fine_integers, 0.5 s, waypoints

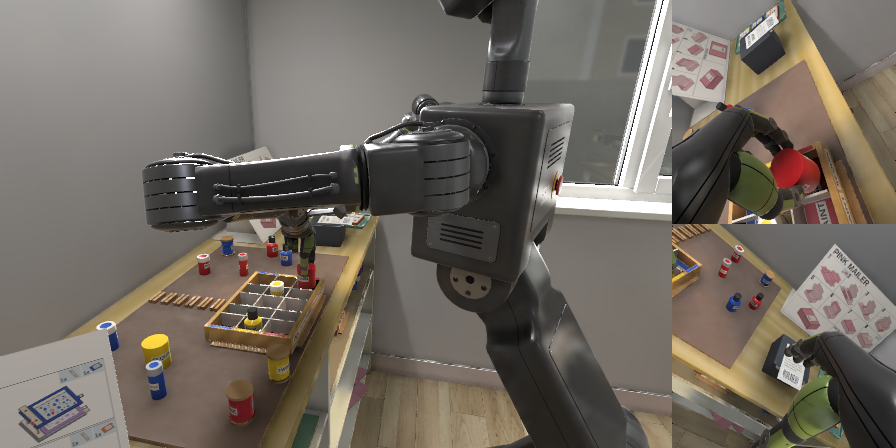R 402 -302 1050, -1 0 -100, 92 40 -1, 96, tips 15 -12 123, 21 106 124, 4 106 125, -13 107 122, -28 104 102. L 411 38 893, 0 0 -100, -56 83 0, 38, tips 15 -19 124, 24 -73 126, 6 -73 125, -10 -42 56, -22 -41 51. Base. Camera -159 684 1301, 56 -76 -33, -80 -60 0
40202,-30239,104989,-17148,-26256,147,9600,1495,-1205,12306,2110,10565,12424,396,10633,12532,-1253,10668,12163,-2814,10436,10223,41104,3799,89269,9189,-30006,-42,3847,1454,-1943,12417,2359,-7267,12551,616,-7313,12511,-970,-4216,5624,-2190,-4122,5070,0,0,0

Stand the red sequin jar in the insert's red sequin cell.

40199,-30211,104994,-17191,-26195,172,9600,1492,-1200,12307,2112,10562,12425,393,10631,12533,-1256,10666,12164,-2816,10434,10224,41059,3795,86593,9197,-30028,-1,2451,1554,-2943,12317,2359,-6767,12451,616,-6813,12411,-971,-4316,5624,-2126,-4043,5113,-31,22,1
